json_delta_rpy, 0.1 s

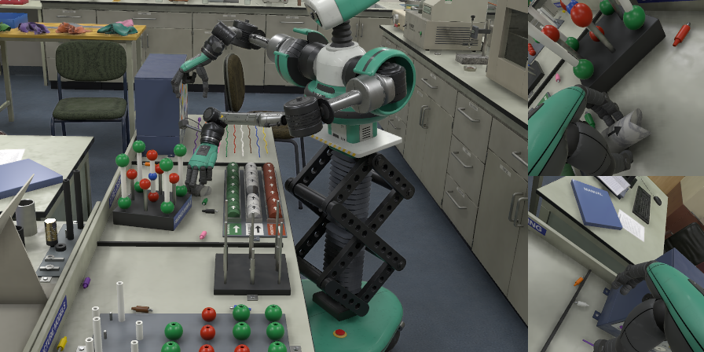R 419 -303 1043, 0 0 -100, 86 -51 0, 71, tips 15 4 124, 24 89 125, 6 90 125, -10 40 66, -21 39 60. L 528 -50 818, 0 0 -100, -78 -62 0, 40, tips 15 -20 124, 24 -75 125, 6 -75 125, -10 -40 58, -22 -41 53. Base. Camera 1365 1590 1562, -51 -78 -36, -84 54 3

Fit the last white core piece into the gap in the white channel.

{"left": {"position": {"x": 0.0, "y": 0.0, "z": -1.5}, "ring": {"ring_x": 0.0, "ring_y": 0.1, "ring_z": 1.7}, "little": {"little_x": -0.2, "little_y": 0.5, "little_z": 2.3}}}
